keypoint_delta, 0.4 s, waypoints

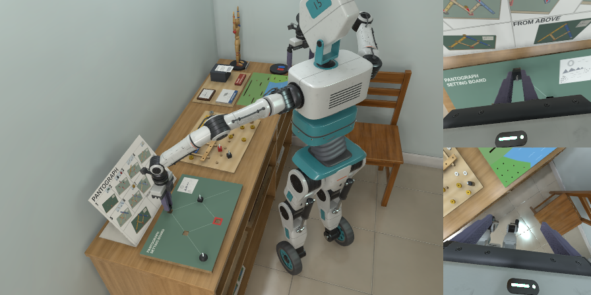R 345 1012 1784, 0 100 0, 88 0 47, 128. L -343 1284 1086, 0 100 0, 30 0 95, 21. Base. Camera 1344, -5 66 75, 100 8 0

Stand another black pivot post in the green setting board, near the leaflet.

L501505500498500494502500505 B500500500
